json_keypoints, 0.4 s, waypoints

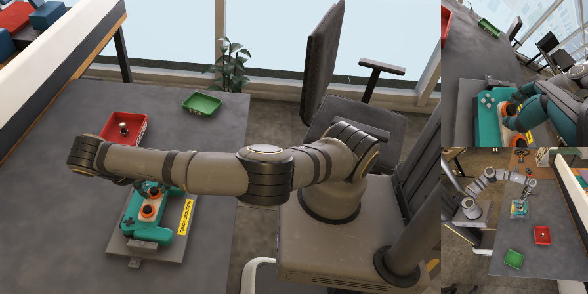R 474 60 940, 0 0 -100, -77 -64 0, 25, tips 11 21 104, 22 58 105, 5 59 105. Base. Camera 263 524 1560, 8 -71 -70, -99 -13 1
{"arm": {"points": [473.7, 60.5, 1060.2, 491.3, 74.4, 940.3, 457.1, 45.8, 940.2], "thumb": [10.7, 21.3, 103.8], "index": [21.5, 57.6, 105.3], "middle": [4.9, 59.3, 105.1]}, "base": [0.0, 0.0, 0.000]}

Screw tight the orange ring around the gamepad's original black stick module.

{"arm": {"points": [474.5, 60.9, 1059.6, 494.3, 77.7, 939.6, 454.0, 44.1, 939.7], "thumb": [10.1, 16.8, 104.0], "index": [22.1, 61.8, 105.6], "middle": [4.9, 62.6, 105.5]}, "base": [0.1, 0.0, 0.000]}
